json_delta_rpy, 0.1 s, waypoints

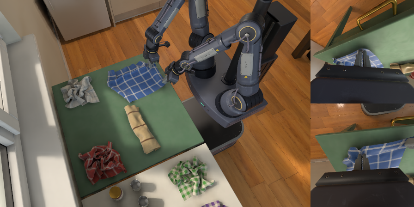R 351 -264 842, 14 0 -99, 4 100 0, 2. L 323 -129 839, 39 -27 -88, 57 82 0, 3. Base. Camera 651 490 1867, -19 -44 -88, -90 44 -3

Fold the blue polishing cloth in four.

{"right": {"position": {"x": -1.5, "y": -5.7, "z": 42.9}, "rotation": {"roll": -0.4, "pitch": 0.0, "yaw": 0.0}, "grip": 0.00}, "left": {"position": {"x": 0.2, "y": -8.0, "z": 24.2}, "rotation": {"roll": 0.2, "pitch": -0.4, "yaw": 0.1}, "grip": 0.04}, "base": {"forward": 0.3, "left": 0.0, "turn_left": 0.0}}
